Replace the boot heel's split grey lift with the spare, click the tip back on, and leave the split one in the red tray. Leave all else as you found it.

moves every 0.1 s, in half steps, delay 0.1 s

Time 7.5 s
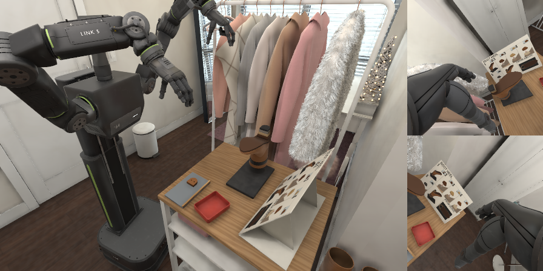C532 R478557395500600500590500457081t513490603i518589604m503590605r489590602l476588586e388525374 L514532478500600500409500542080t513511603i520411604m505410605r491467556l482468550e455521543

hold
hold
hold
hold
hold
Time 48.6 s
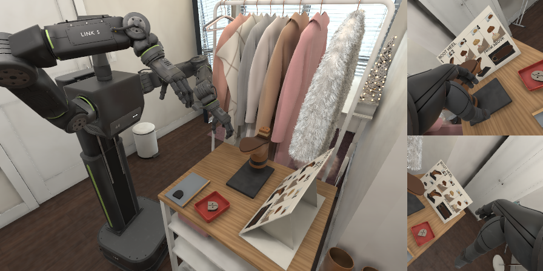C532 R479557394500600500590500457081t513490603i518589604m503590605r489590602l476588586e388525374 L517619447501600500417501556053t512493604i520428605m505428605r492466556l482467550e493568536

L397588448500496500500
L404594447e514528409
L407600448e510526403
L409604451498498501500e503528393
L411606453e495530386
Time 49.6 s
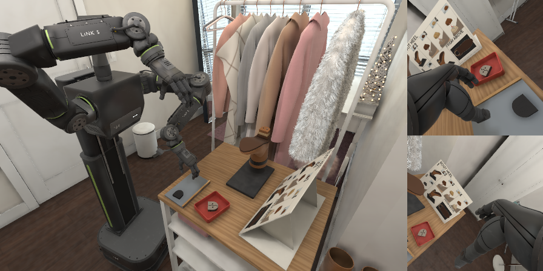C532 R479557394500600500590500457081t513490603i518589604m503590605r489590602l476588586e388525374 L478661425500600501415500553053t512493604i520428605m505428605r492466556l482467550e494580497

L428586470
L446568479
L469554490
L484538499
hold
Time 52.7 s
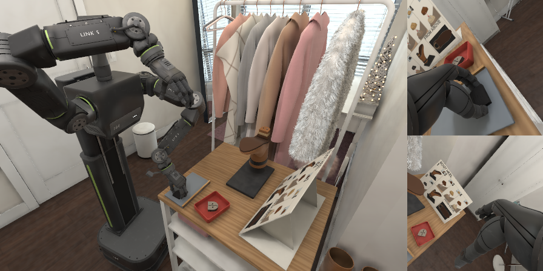C532 R479557394500600500590500457081t513490603i518589604m503590605r489590602l476588586e388525374 L468683419501600500415500552037t512487605i521437606m505436606r492466556l482467550e487598481

Lt502486497i499504499m500503498l500500498
Lt502485497i499506499m500505499r500500497l501500498
Lt501485497i499510498m500508498l501500498
Lm500509498r500500498l501500498
Lr500500498l500500498
Lr500500498l500500498
hold
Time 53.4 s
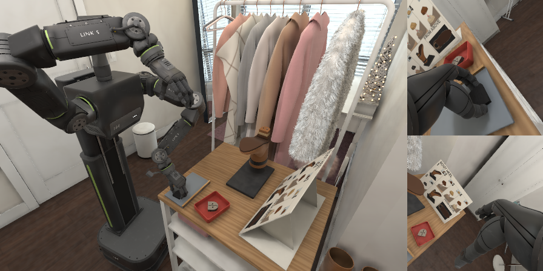C532 R479557394500600500590500457081t513490603i518589604m503590605r489590602l476588586e388525374 L468684419500600500415500552036t513485604i520436605m506436605r492466551l483467547e487598481

Lt501485497m499507498r500500498l500500498
hold
L500492503
L500480503r500499498l500499499
L509464506
L526448513
L549432524e528438544
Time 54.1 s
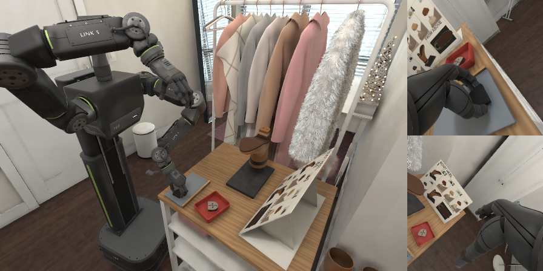C532 R479557394500600500590500457081t513490603i518589604m503590605r489590602l476588586e388525374 L468682419500600500415500552036t512485604i520436605m505436605r492466548l482467544e487597482

L571416535e536424568
Re501498502 L584404543i500509499m500507499r499499499l500499499e534410583
L591396549498502501500e530408594
L589392550e523408602
L586388552500504500500e511408600
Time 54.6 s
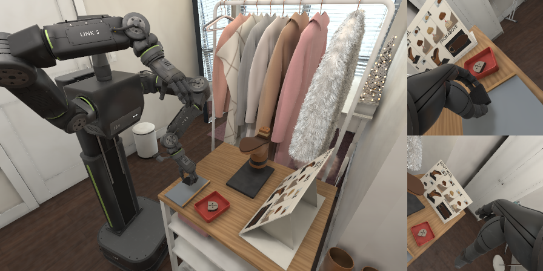C532 R479557394500600500590500457081t513490603i518589604m503590605r489590602l476588586e388525374 L479667425500600500415500552036t512485604i520436605m505436605r492465547l482466543e494583495

L583388552500504500500
L580386551
L578386552500504500500
L577384554e481432594
L577384554500504500500e476438591
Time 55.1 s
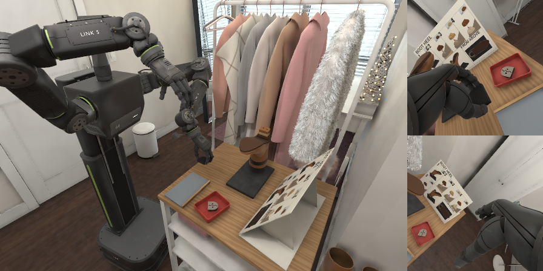C532 R479557394500600500590500457081t513490603i518589604m503590605r489590602l476588586e388525374 L498643436500600500416500555036t512485604i521436606m505436605r491465547l482465543e495566515

L578388555e473446587
L585394558500504500500
L593402559
L605416558
L614432557500502500500
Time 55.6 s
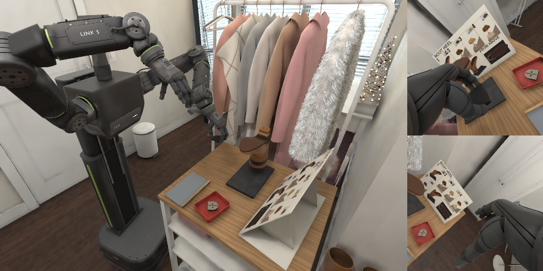C532 R479557394500600500590500457081t513490603i518589604m503590605r489590602l476588586e388525374 L515622447500600500418500557036t512485604i521436606m505436605r491465547l482465543e490556533

L624452555500504500500
L630468553e502516513
L636484551499504498500e509522496
L638496547
L639506544500504497500
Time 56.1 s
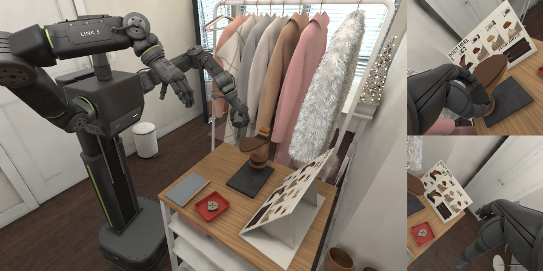C532 R479557394500600500590500457081t513490603i518589604m503590605r489590602l476588586e388525374 L539612458499600500419499558036t512485604i521436606m505436605r491465547l482465543e488558540

L636514541
L625522535
L603530528
L573534520
L540536511
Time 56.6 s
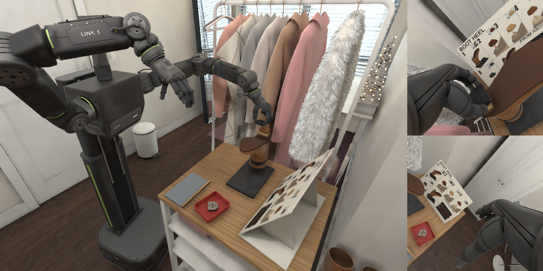C532 R479557394500600500590500457081t513490603i518589604m503590605r489590602l476588586e388525374 L563614465498600500420499560036t512485604i521436606m505436605r491465547l482465543e493567532

L515528504
hold
hold
hold
hold
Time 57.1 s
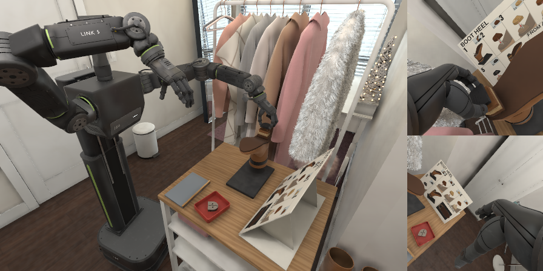C532 R479557394500600500590500457081t513490603i518589604m503590605r489590602l476588586e388525374 L571620467499600500420500560036t512485604i521436606m505436605r491465547l482465543e495571529

L497500500
hold
L496502498
L493502497500498500500
L493506497
L494508499
L496510501
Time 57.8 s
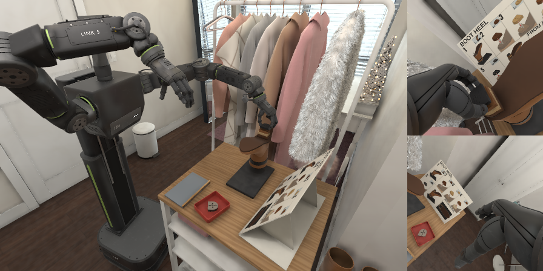C532 R479557394500600500590500457081t513490603i518589604m503590605r489590602l476588586e388525374 L571621466500600500420500559036t512485604i521436606m505436605r491465547l482465543e495571529

L498510501
L498510501
L497508500
L497506500
hold
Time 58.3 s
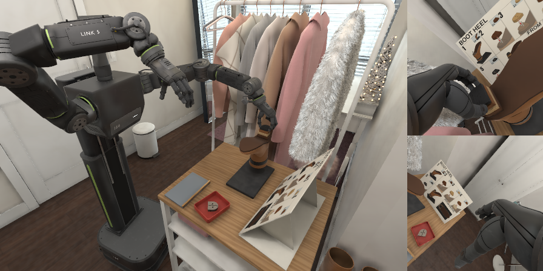C532 R479557394500600500590500457081t513490603i518589604m503590605r489590602l476588586e388525374 L571623466500600500419500559036t512485604i521436606m505436605r491465547l482465543e495572529

hold
L497498500
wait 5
Lt501491499i499505499m500504499
L496500501t500499500i500501500m500501500
Lt500501500i500499500m500499500
Lt500501500i500498500m500498500
Lt500502500i500498500m500498500
Lt500502500i500497500m500497500
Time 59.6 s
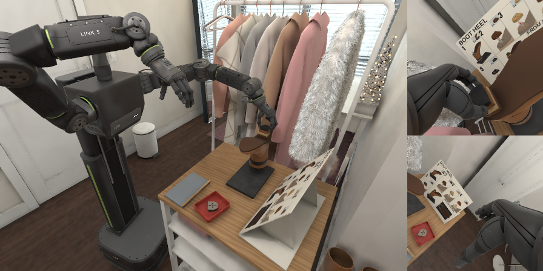C532 R479557394500600500590500457081t513490603i518589604m503590605r489590602l476588586e388525374 L570623466500600500419500559040t512487604i521435606m505434605r491465547l482465543e495572529

Lt500505500i500495500m500496500r500501502l500501502
Lt501504500r500501505l500501505
Lt501502500l500500504
Ll500500502
Li499500500r500500502l500500501
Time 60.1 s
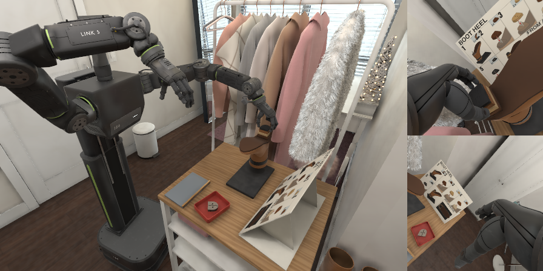C532 R479557394500600500590500457081t513490603i518589604m503590605r489590602l476588586e388525374 L570623466499600500419500559049t513491604i521430606m505430605r491466552l481466547e495572529

Ll500500501
L498496501r500500502
L500492503l501500501
L500488503r500500502
L501484504
L501484504t500495500i500505500m500505500l500501502
L502486506t500489500i500510500m500511500
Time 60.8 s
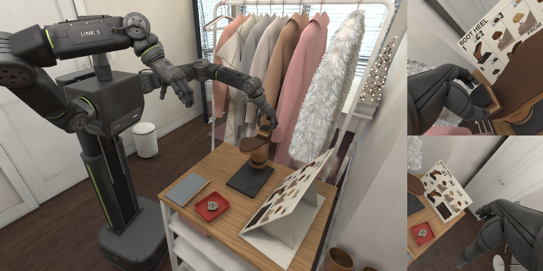C532 R479557394500600500590500457081t513490603i518589604m503590605r489590602l476588586e388525374 L571622467499600500419500559049t513491604i520430606m505430605r491466555l482466548e495572529

L502488506t500488500i500511500m500512500
Lt500489500i500512500m500512500
Lt500494500i500506500m500506500
L497498502i500506500m500504500
Lt500501500i500502500
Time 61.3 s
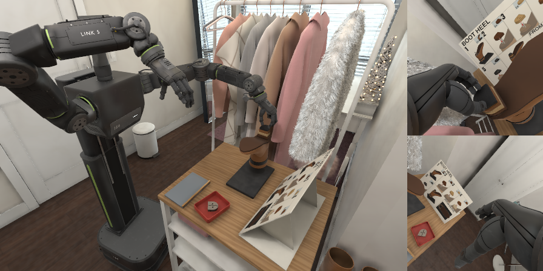C532 R479557394500600500590500457081t513490603i518589604m503590605r489590602l476588586e388525374 L572620468499600500419500559020t513478605i520444606m505445606r491466555l482467550e495571529

Lt501493498i500505498m500505498l501500499
Lt500499500i500501500m500501500l501500500
Lt500496499i500502499m500502499
Lt501490497i499505499m500505498r500500498l500500498
Lt500500501i500499500m500499500r500501500l500500501
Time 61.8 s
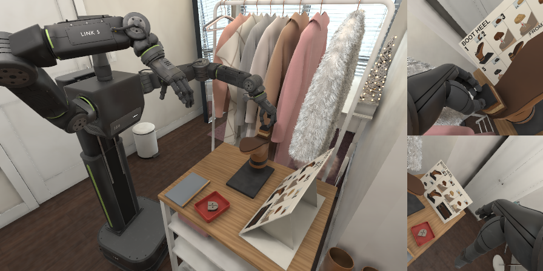C532 R479557394500600500590500457081t513490603i518589604m503590605r489590602l476588586e388525374 L572620468499600500419500559014t513474604i520448605m505448605r491466555l482467550e495571529

L498500501l500500501
L498504501t499506502r500500501l500500501
L497510500m500498501
L497512500
L496516501
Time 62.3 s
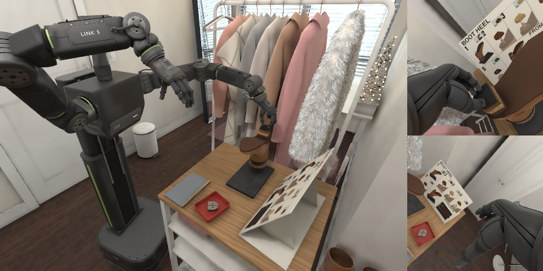C532 R479557394500600500590500457081t513490603i518589604m503590605r489590602l476588586e388525374 L572620468499600500419500559014t513474605i520447605m505447605r491466555l482467550e495572529

L497520500
L497524500
L498530501
L498534501
L498538501i501500501
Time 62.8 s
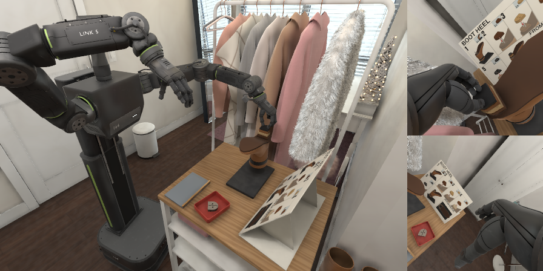C532 R478557394500600500590500457081t513490603i518589604m503590605r489590602l476588586e388525374 L572621468500600499419501559014t512474604i520447605m505447605r491466555l482467550e495572528

L503502500500500500500
L500502500501500502500t501502501
hold
hold
Lt501501500i500498500
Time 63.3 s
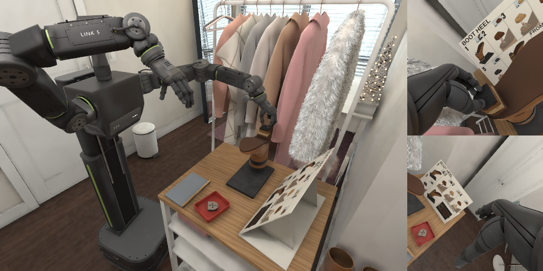C532 R479557394500600500590500457081t513490603i518589604m503590605r489590602l476588586e388525374 L572620468500600499419500559015t512475605i520448606m505447605r491466555l482467550e495572528

Lt501500500
Lt501502500i500497500m500499500
L496500501t501509500i500491500m500492500
L496498501t501517500i500484500m500485500
Lt501523499i500478499m500479499
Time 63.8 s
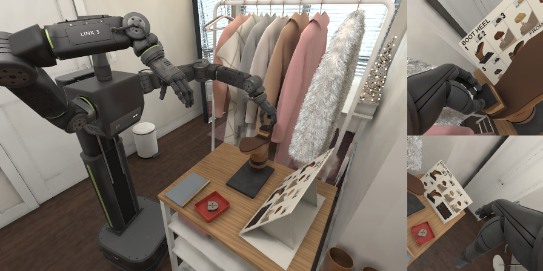C532 R479557394500600500590500457081t513490603i518589604m503590605r489590602l476588586e388525374 L572621468500600500419500559018t513475604i520445605m505445605r491466555l482467550e495572529

L494496499t500516499m500481498
Lt499504500i500496500m500494500
Li500503501m500502501
L494498499t499496500m500505501
Lt500498500i500503500m500504500
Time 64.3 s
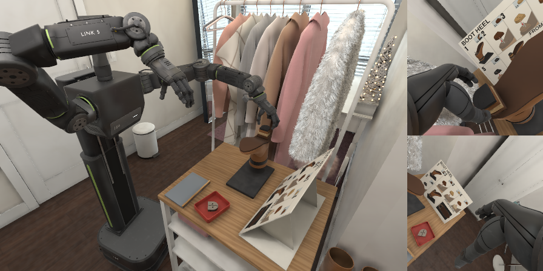C532 R479557394500600500590500457081t513490603i518589604m503590605r489590602l476588586e388525374 L571620468500600500419500559057t513495604i520426605m505425605r491466555l482467550e495572529

L496498498m500502500
L496500498
L494504499
L494510499
L496514501
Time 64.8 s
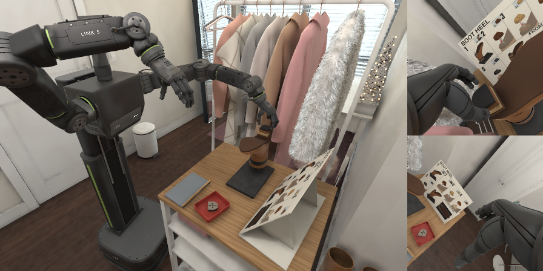C532 R479557394500600500590500457081t513490603i518589604m503590605r489590602l476588586e388525374 L571621467500600500419500559050t512492604i520430605m505429605r491466555l482467550e495572529

L497514500
L497510500
L497506500
hold
Lt500497500i500502500m500502500
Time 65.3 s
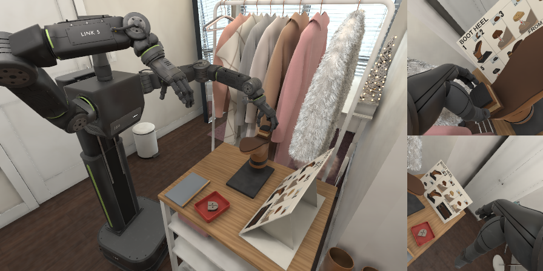C532 R479557394500600500590500457081t513490603i518589604m503590605r489590602l476588586e388525374 L571623467500600500419500559050t512492604i520430605m505429605r491466555l482467550e495573529

Lt500495500i500505500m500505500
Lt500495500
Lt500495500i500505500m500505500
Lt500496500i500505500m500505500
Lt500496500i500502500m500505500
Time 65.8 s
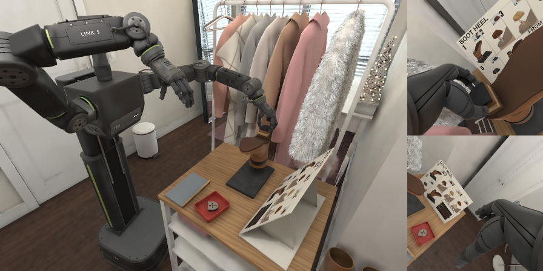C532 R479557394500600500590500457081t513490603i518589604m503590605r489590602l476588586e388525374 L571623467500600500419500559039t513487604i520435605m505435605r491466555l482467550e495573529

L496498501t500498500m500501500
Lt501491499i499504499m500503499r500500499l500500499
Lt501484497i499508499m500507498r500500497l501500498
Lt501482496i499510498m500509497
Lt501482496i499511498m500510497l501499498
L497496500r500500498l501500498
L496494501r500500498
L496492501r500500498l500500498
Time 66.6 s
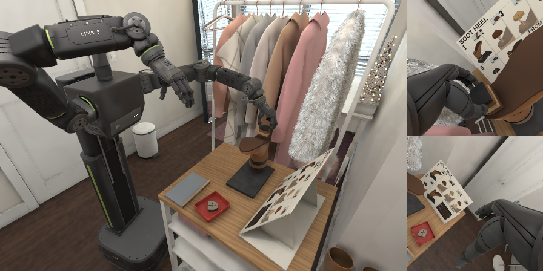C532 R479557394500600500590500457081t513490603i518589604m503590605r489590602l476588586e388525374 L571623467500600500419500559036t513485604i520436605m505436605r492466552l483467547e495573529

hold
L496492501r500500498l500500498
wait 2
L496494501t501490499i499506500m500506499
L496496501t500499500i500501500m500501500r500500501l500500501
Lt500501500i500499500m500499500
L496496501t500501500i500498500m500498500
L496488501t500502500i500498500
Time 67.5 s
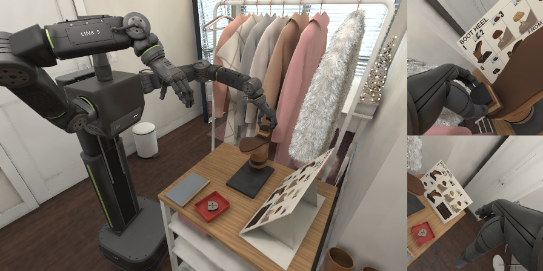C532 R479557394500600500590500457081t513490603i518589604m503590605r489590602l476588586e387525374 L571623467500600499419500559039t513486605i520435606m505435606r492467550l482467545e495573530

L496476501t500503500i500498500m500498500
L496456501t500508500i500493500m500493500r500500501l500500501
L491438504t500510500i500491500m500491500r500500502l500500502
L473422517l500500503e489458522
L454414532t500504500r500500502
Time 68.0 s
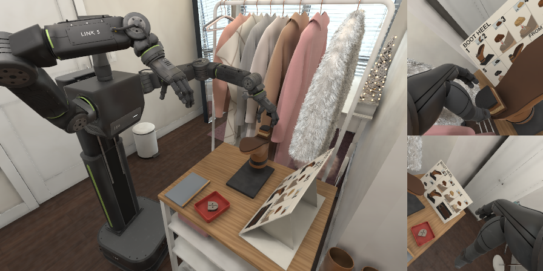C532 R479557394500600500590500457081t513490603i518589604m503590605r489590602l476588586e388525374 L571617468500600499419500559053t512493605i520428606m505428606r492467551l482467546e494571530

L438422544r500500502
L432438550l501500501
L438456544r500500502l501500501
L450470537501500502500
L467482523l500500501
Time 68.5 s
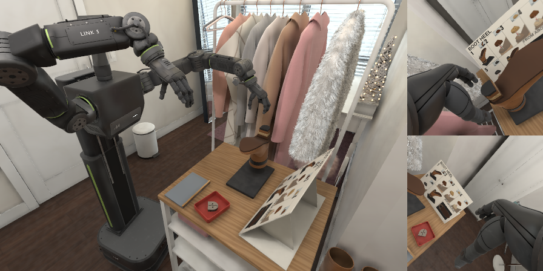C532 R478557394500600500590500457081t513490603i518589604m503590605r489590602l476588586e388525374 L560603476501600499419501559060t512497605i520424606m505425606r492467554l482467549e489563543

Lr500500501
hold
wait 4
L496498498
hold
hold
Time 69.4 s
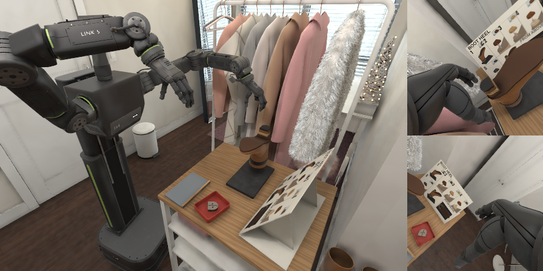C532 R479557394500600500590500457081t513490603i518589604m503590605r489590602l476588586e388525374 L557602478500600500419500559060t512497605i520424606m505425606r492467555l482467550e487563547

L494498499
hold
hold
hold
hold
hold
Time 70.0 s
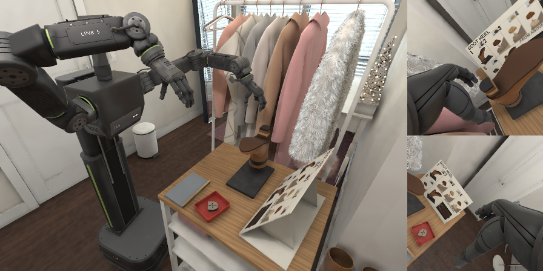C532 R479557394500600500590500457081t513490603i518589604m503590605r489590602l476588586e388525374 L556601478500600500419500559060t512497605i520424606m505425606r492467555l482467550e487563547

hold
hold
hold
hold
hold
